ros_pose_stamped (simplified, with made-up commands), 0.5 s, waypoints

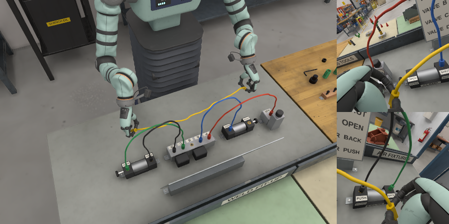R 492 -315 134, 12 24 -96, 72 -69 -8, 3, tips 14 27 90, 15 48 92, 6 38 52. L 468 176 133, 3 -31 -95, -89 -44 12, 3, tips 14 -28 90, 17 -48 92, 5 -38 53. Base. Camera 1049 -380 969, -57 21 -80, 37 93 -2
right_pose: {position: {x: 0.4921, y: -0.3154, z: 0.1336}, orientation: {x: -0.912, y: -0.386, z: -0.105, w: 0.089}}
right_gripper: {position: 0.0033}
right_thumb: {thumb_x: 0.0145, thumb_y: 0.0271, thumb_z: 0.0905}
right_index: {index_x: 0.0152, index_y: 0.0481, index_z: 0.0921}
right_middle: {middle_x: 0.0056, middle_y: 0.0379, middle_z: 0.0522}
left_pose: {position: {x: 0.4680, y: 0.1761, z: 0.1330}, orientation: {x: 0.842, y: -0.516, z: 0.095, w: 0.128}}
left_gripper: {position: 0.0027}
left_thumb: {thumb_x: 0.0143, thumb_y: -0.0277, thumb_z: 0.0903}
left_index: {index_x: 0.0166, index_y: -0.0483, index_z: 0.0917}
left_middle: {middle_x: 0.0053, middle_y: -0.0377, middle_z: 0.0527}
base: {forward: 0.0000, left: 0.0000, turn_left: 0.000}

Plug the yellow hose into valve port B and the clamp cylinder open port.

right_pose: {position: {x: 0.4921, y: -0.3154, z: 0.1336}, orientation: {x: -0.912, y: -0.386, z: -0.106, w: 0.090}}
right_gripper: {position: 0.0000}
right_thumb: {thumb_x: 0.0154, thumb_y: 0.0345, thumb_z: 0.0872}
right_index: {index_x: 0.0165, index_y: 0.0410, index_z: 0.0881}
right_middle: {middle_x: 0.0057, middle_y: 0.0372, middle_z: 0.0530}
left_gripper: {position: 0.0000}
left_thumb: {thumb_x: 0.0164, thumb_y: -0.0420, thumb_z: 0.0827}
left_index: {index_x: 0.0186, index_y: -0.0343, index_z: 0.0817}
base: {forward: -0.0013, left: 0.0886, turn_left: 0.003}
